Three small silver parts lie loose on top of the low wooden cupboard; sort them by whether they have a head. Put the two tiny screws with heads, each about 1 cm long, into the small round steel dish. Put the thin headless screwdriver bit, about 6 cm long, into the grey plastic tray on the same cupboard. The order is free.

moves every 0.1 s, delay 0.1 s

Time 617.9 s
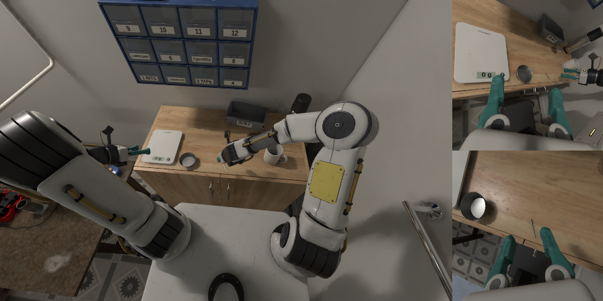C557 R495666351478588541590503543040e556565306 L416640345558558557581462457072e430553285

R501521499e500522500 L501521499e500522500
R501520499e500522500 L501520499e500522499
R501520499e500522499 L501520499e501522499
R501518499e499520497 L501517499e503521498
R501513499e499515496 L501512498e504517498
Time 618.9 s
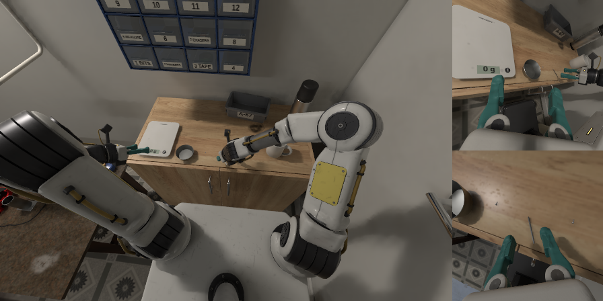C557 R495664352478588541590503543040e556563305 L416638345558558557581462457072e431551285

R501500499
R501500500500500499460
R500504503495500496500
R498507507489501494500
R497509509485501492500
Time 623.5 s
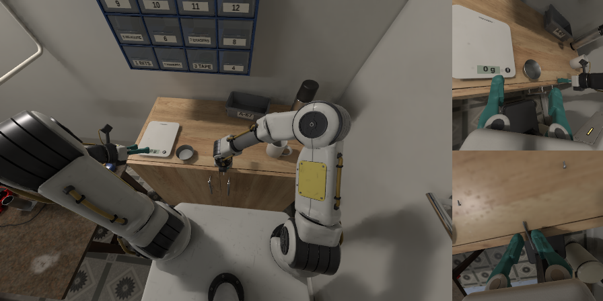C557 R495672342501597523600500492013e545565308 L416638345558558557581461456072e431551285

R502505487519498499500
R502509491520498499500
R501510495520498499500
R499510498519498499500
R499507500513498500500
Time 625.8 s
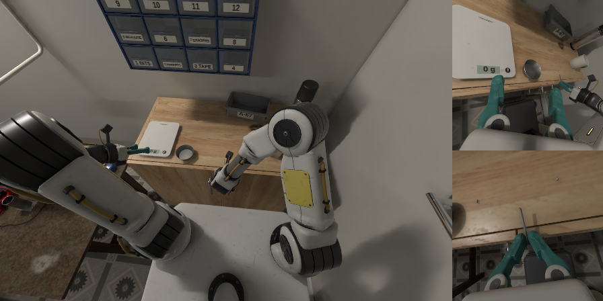C557 R496672340502578563600500497002e532563305 L416638345558558557581461457072e431551285

R512483523501492494500
R517485534501488491500
R520487540501485489500
R522487541501484488500
R522486540501484488500
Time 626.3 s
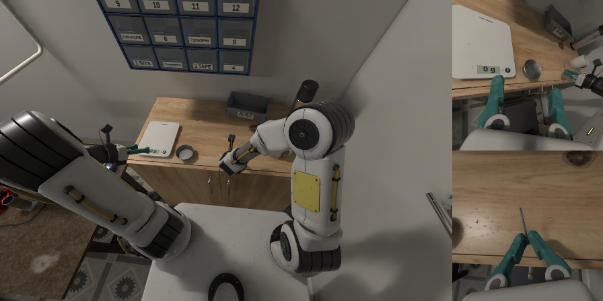C557 R502665353501577563598488513002e537558300 L416638345558558557581461457072e431551285

R521486541501484489500
R521486542501484489500
R521487541502484489500
R522487540502484489500
R522487540501484489500
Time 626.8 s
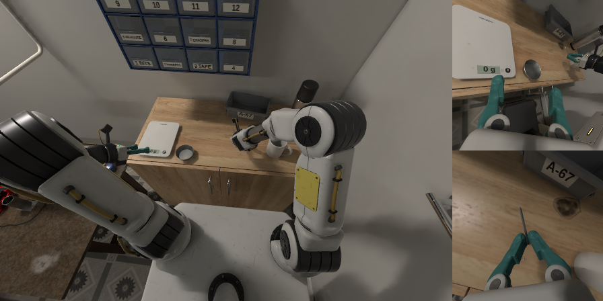C557 R513658376499576564585467541002e541558300 L416638345558558557581462457072e431551285

R521487541501484488500
R521489542501485488500
R522492546501485488500
R525494550502485489500
R526496552501485490500
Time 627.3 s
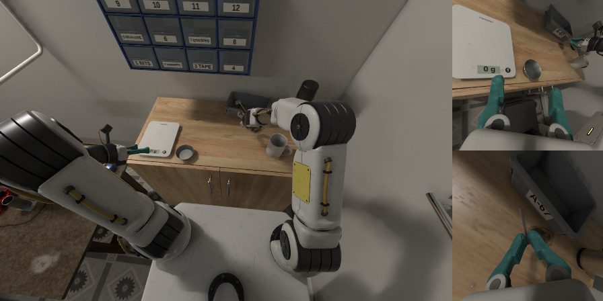C557 R523654395498577564565452559002e542562306 L416638345558558557581462457072e431551285

R527497551501485490500
R525498548501486490500
R523498544502487491500
R518499536502489493500
R515499526501492495500
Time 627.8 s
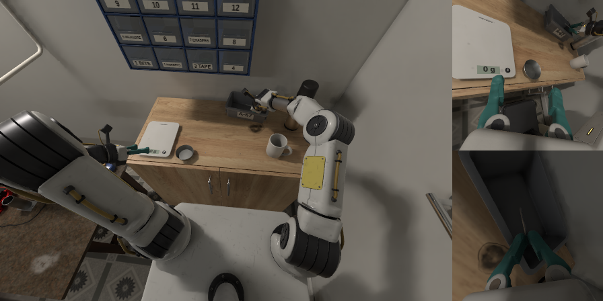C557 R536653422495577564537442573002e560581318 L416638345558558557581462457072e431551284

R508500514501496497500
hold
hold
hold
hold
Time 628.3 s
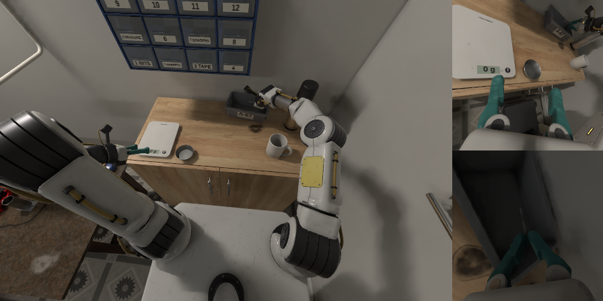C557 R539653427495576565531440574002e562589321 L416638345558558557581462457072e431551284

R499510506499498499500
R498522513498495497500
R498532518498493495500
R498533519499494495500
R498527516499495496500
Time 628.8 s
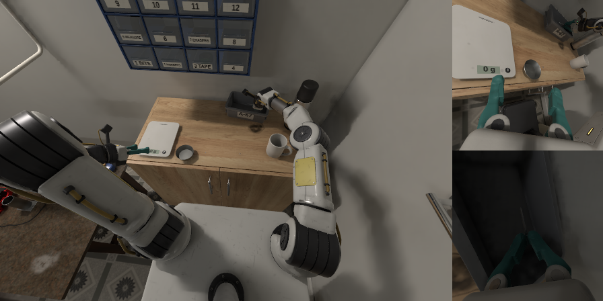C557 R538660432494578562524441577002e558600325 L416638345558558557581462457072e431551284

R498520512500496497500
R501513504500498498500e460541500
R502508499e476523498
R502502498500500499500
hold
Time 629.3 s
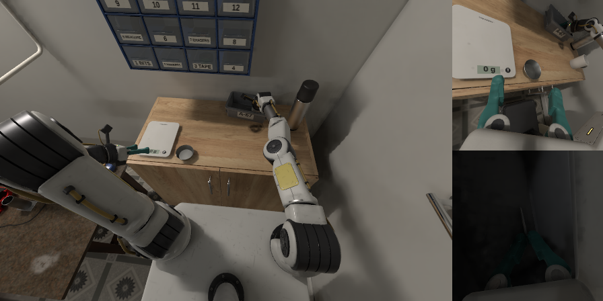C557 R538670437494579561517441579002e543620327 L416638345558558557581462457072e431551284

hold
R500499498500500500510
R500499498500500500505
hold
hold
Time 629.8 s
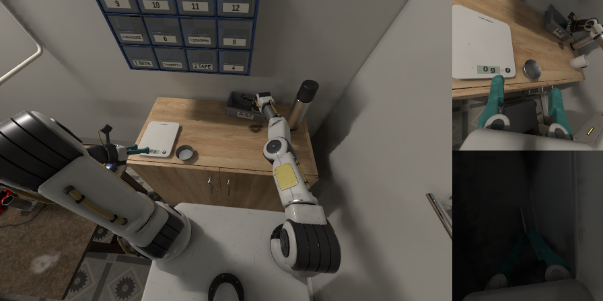C557 R538670437494579561516441579002e542620327 L416638345558558557581462457072e431551284

hold
hold
hold
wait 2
R500497498
R499489496500501501500e523477502
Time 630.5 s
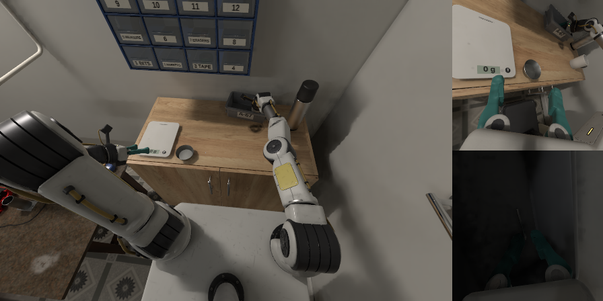C557 R538670437494579561516441579011e543620327 L416638345558558557581462457072e431551284

R500483491500502501500
R504475483499504502500
R505466476498505503500
R503461470498507504503
R499466465497510505500
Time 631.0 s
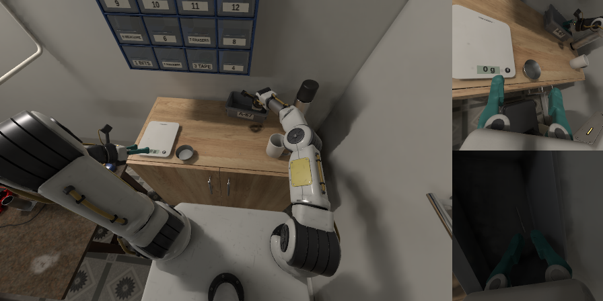C557 R538661432495580560522442578011e557601325 L416638345558558557581461456072e431551284

R494477461496514506500
R491489461495516507500
R488497461494517508500
R488500461494518508500
R488501461495519508500
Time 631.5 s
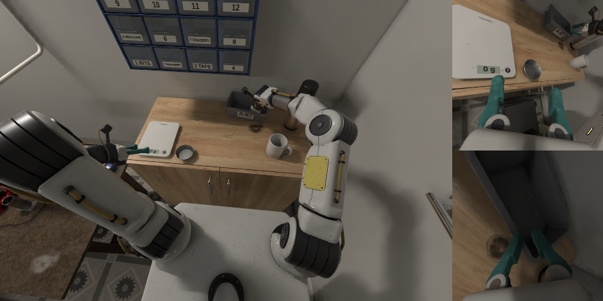C557 R535651414500583557545449574014e560578316 L416638345558558557581461456072e431551284

R487503461495519508500
R488505463494518508500
R489507466494518508500
R490508469495518508500
R490509470495519508500
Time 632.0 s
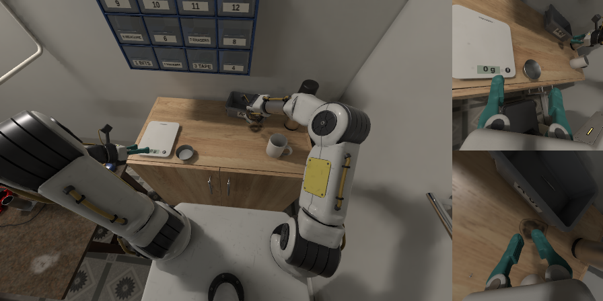C557 R529653398505587550569461561014e555568310 L416638345558558557581461457072e431551284

R490510470495518508500
R490510471495518508500
R490511471495518508500
R490511471495518508500
R491511471495518507500
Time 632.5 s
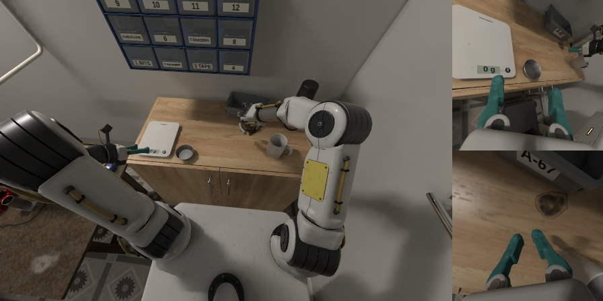C557 R523658382507591540591478535014e551564307 L416638345558558557581462457072e431551284

R490511470495518508500
R490511470495518508500
R490511471495518508500
R491510472495517507500
R492509475495515507500
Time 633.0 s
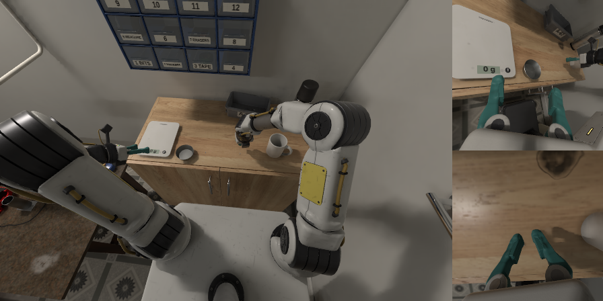C557 R518663369505595532599491509014e548561304 L416638345558558557581462457072e431551284

R494508481497511505500
R496507488498506503500
R498506495
R500505497
R501503498
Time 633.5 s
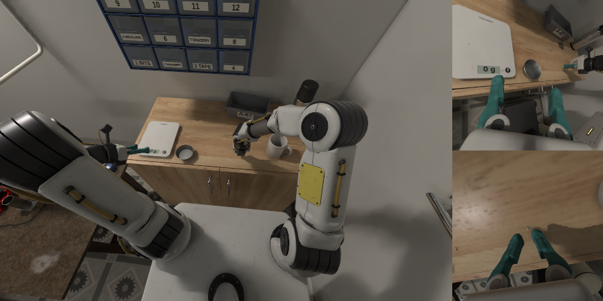C557 R515668360503597526600500490014e546561304 L416638345558558557581462457072e431551285

R501502498
R500502499
hold
R500500499
hold
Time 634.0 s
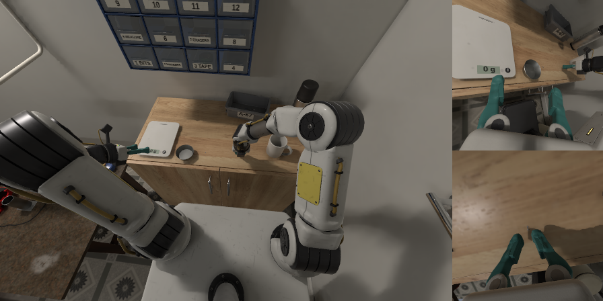C557 R515670360503597525600500490014e545561305 L416638345558558557581462457072e431551285

hold
R502503500493500501493
R502507502486501501500
R502509504482501502500e516523521
R501508503483500502500
R501506501489500502500
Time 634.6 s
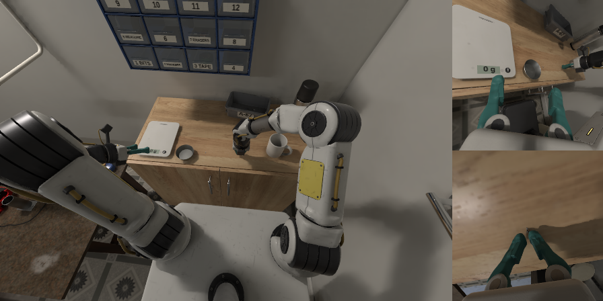C557 R515672361502599510599499489004e550567310 L416638345558558557581462457072e431551285

R501506499495500501500
R501506499
R501506499
hold
hold
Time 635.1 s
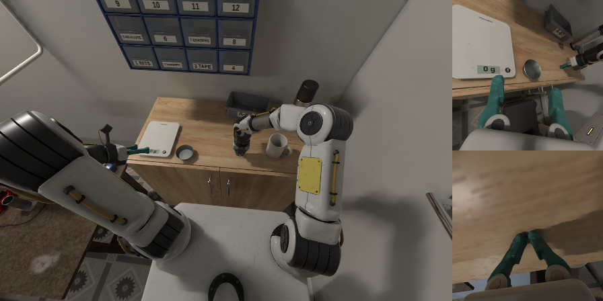C557 R515675362500600500599500490004e552572314 L416638345558558557581462457072e431551285

hold
R501503499500500500495
hold
hold
hold
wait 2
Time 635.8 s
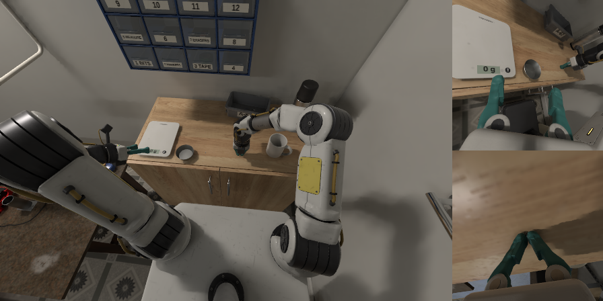C557 R515675362500600500599500490001e552572314 L416638346558558557581462457072e431551285

hold
hold
R501499499
R501496500501500500500
R501493500505500502500
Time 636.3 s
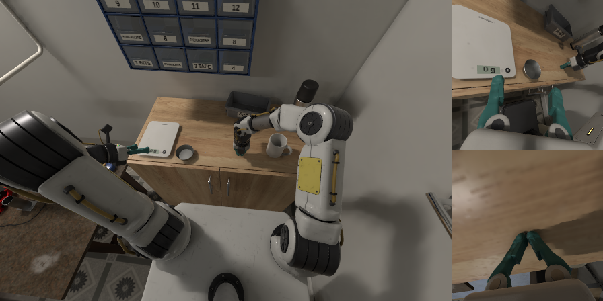C557 R515675361500600500599500490000e552572314 L416638345558558557581461457072e431551285

R499491500508500503500
R494487499507499503500
R490487499504498501500
hold
hold
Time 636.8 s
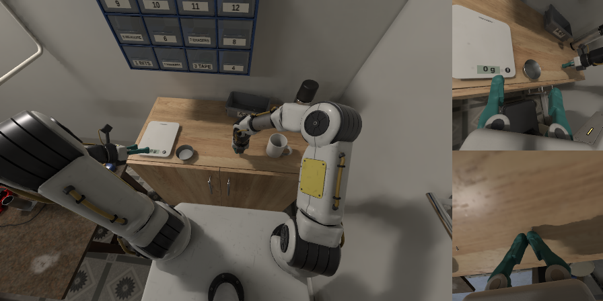C557 R512670362497600509600504492000e551568311 L416638345558558557581462457072e431551285

hold
R504498497505501499514
R506498495510501497500
R507498494512501496500
R507498494512501497500
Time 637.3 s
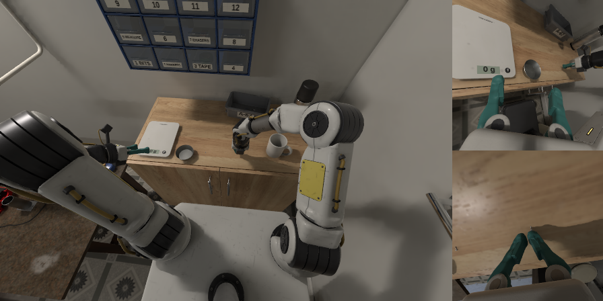C557 R513670361500598517600502491009e549565308 L416638345558558557581462457072e431551284

R505499496508501498500
hold
hold
R501500499
hold
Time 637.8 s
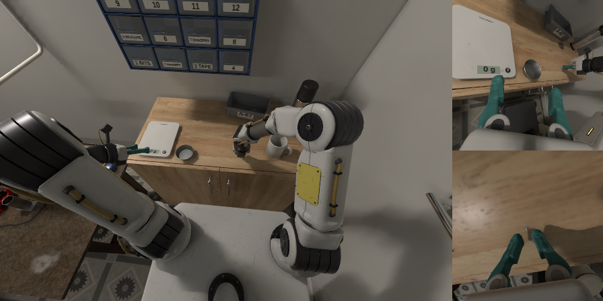C557 R515670360503597526599500490014e545561304 L416638345558558557581461457072e431551285

hold
hold
R501503501493503501493
R501506503486506502500
R501509504481507503500
R500508504482506503500
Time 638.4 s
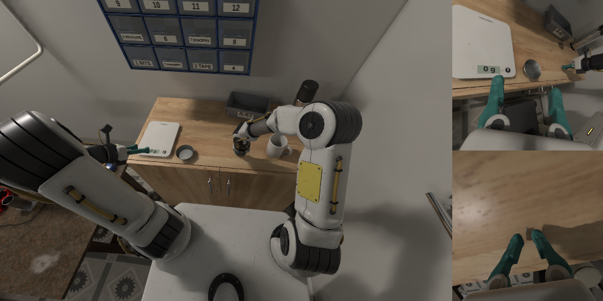C557 R515671360503598520599500487014e548564308 L416638345558558557581462457072e431551285

R500506502488504502500
R500505499
R501506498
R501506498
R501504500
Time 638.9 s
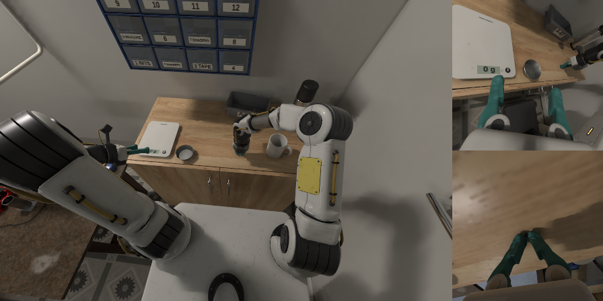C557 R515675361500600500598500480004e551572314 L416638345558558557581462457072e431551284

hold
hold
R501503500500500500495
hold
hold
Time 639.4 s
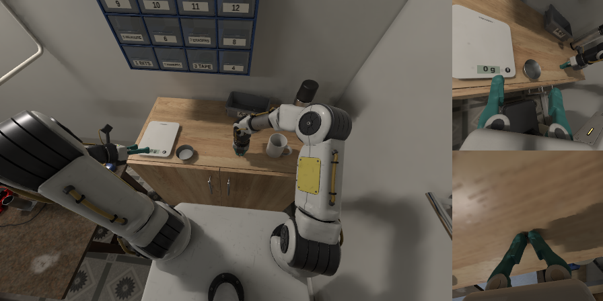C557 R515675362500600500598500480003e551572315 L416638346558558557581462457072e431551285

hold
hold
hold
R502503499500500500506
hold
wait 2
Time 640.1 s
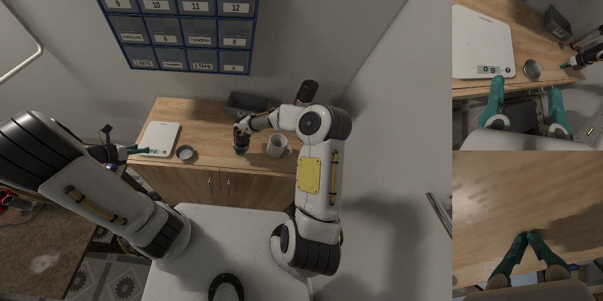C557 R515675362500600500598500480000e551572315 L416638346558558557581462457072e431551285

hold
hold
hold
R501503499500500500510
R501503499500500500508
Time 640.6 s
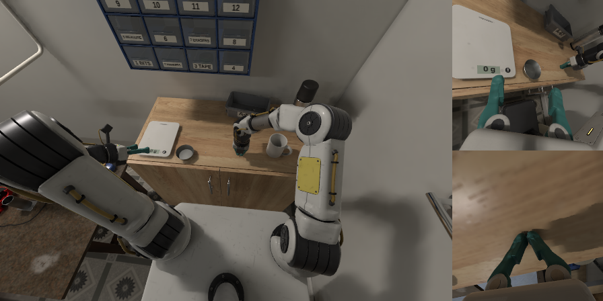C557 R515675362500600500598500480004e551572315 L416638346558558557581462457072e431551285

hold
R498504500
R497501499502500500500
R497494498504500500500
R497490497508500499500
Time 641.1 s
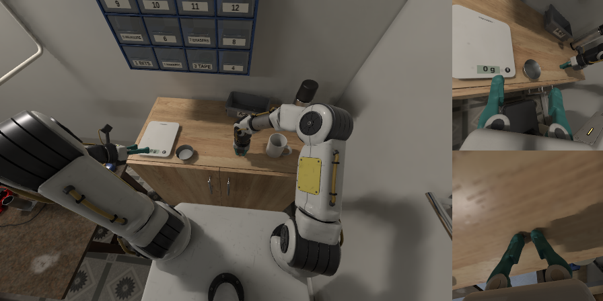C557 R515675362500600500598500480012e551572314 L416638345558558557581462457072e430551285

R499489496512500498500
R500493495514500497500
R501495495515500497500
R500495496512499498500
R500496498507500499500
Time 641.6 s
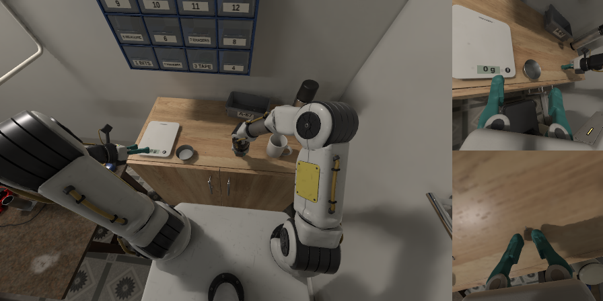C557 R515672360504597522598500480014e545564307 L416638345558558557581462456072e431551285

R501497499
hold
R501498499
hold
hold
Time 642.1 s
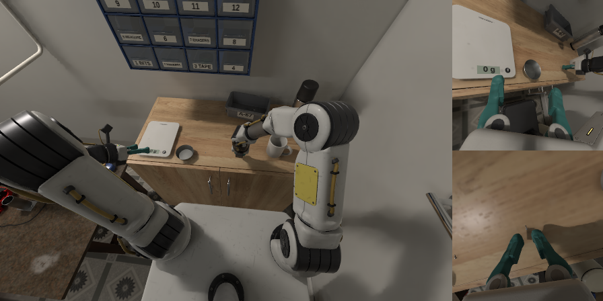C557 R514670360505597525598500480014e543561305 L416638345558558557581462457072e431551285

hold
R501503501493498501493
R502506504486496502500
R502507506481495503500
R502507505482495503500
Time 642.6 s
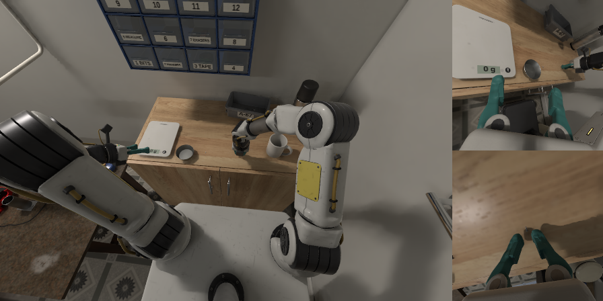C557 R515672361504599517598499482014e547565308 L416638345558558557581462457072e431551285

R500506502489496503500
R500505500
R500505498
R501506498
R501504499
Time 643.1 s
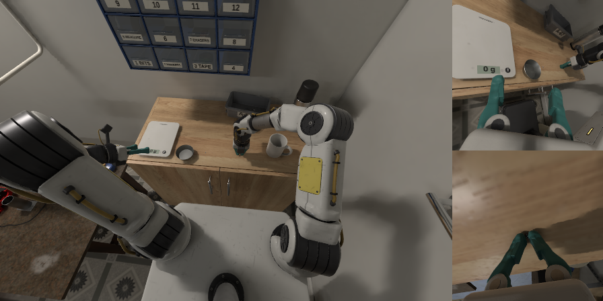C557 R515675362500600500599500488004e552572314 L416638345558558557581462457072e431551285

hold
hold
R501503499500500500495
hold
hold
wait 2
